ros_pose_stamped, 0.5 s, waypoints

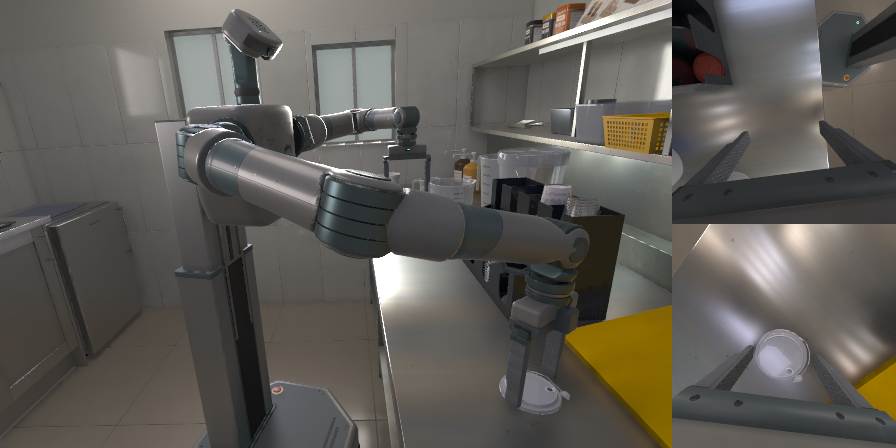R 704 -295 17, -5 -6 -100, 62 78 -8, 110. L 417 420 197, 0 0 -100, -97 -24 0, 128. Base. Camera 543 -890 494, -28 91 -30, 96 27 -6
right_pose: {position: {x: 0.7039, y: -0.2950, z: 0.0171}, orientation: {x: -0.331, y: -0.943, z: 0.036, w: 0.012}}
right_gripper: {position: 0.1103}
left_pose: {position: {x: 0.4168, y: 0.4204, z: 0.1973}, orientation: {x: -0.789, y: 0.615, z: 0.002, w: 0.001}}
left_gripper: {position: 0.1279}
base: {forward: 0.0000, left: 0.0000, turn_left: 0.000}

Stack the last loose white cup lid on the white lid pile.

right_pose: {position: {x: 0.7032, y: -0.2950, z: 0.0233}, orientation: {x: -0.324, y: -0.945, z: 0.037, w: 0.013}}
right_gripper: {position: 0.0913}
left_pose: {position: {x: 0.4169, y: 0.4210, z: 0.1980}, orientation: {x: -0.790, y: 0.614, z: -0.002, w: 0.002}}
base: {forward: 0.0002, left: -0.0006, turn_left: -0.001}
